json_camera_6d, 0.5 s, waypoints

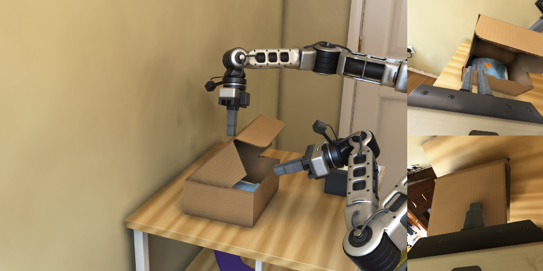R 79 -10 1394, -6 100 -1, 40 3 92, 0. L 190 85 1219, -87 29 39, 30 -32 90, 11. Base. Camera 652, 0 -94 -34
{"right": {"position": [0.079, -0.010, 1.394], "rotation": [-0.916, -0.052, 0.397, 0.396, 0.031, 0.918], "gripper": 0.000}, "left": {"position": [0.190, 0.085, 1.219], "rotation": [-0.383, -0.904, -0.192, 0.302, -0.319, 0.898], "gripper": 0.011}, "base": [0.000, 0.000, 0.000]}

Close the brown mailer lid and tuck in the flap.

{"right": {"position": [0.082, -0.005, 1.394], "rotation": [-0.916, -0.052, 0.398, 0.397, 0.030, 0.917], "gripper": 0.000}, "left": {"position": [0.202, 0.067, 1.223], "rotation": [-0.571, -0.817, -0.072, 0.336, -0.313, 0.888], "gripper": 0.008}, "base": [0.000, 0.000, 0.000]}
